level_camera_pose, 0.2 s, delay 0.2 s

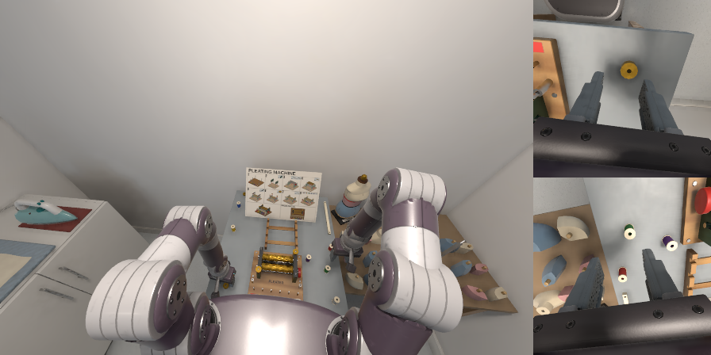R 301 750 300, 0 100 1, -100 0 10, 50. L -174 856 243, 1 100 -1, -98 1 21, 46. Base. Camera 920, 0 69 72, 100 0 0
R575687325500600501400500510050 L456714311501600499402501521046 B500500500

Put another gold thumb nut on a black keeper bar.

L455716310500600499401500511046
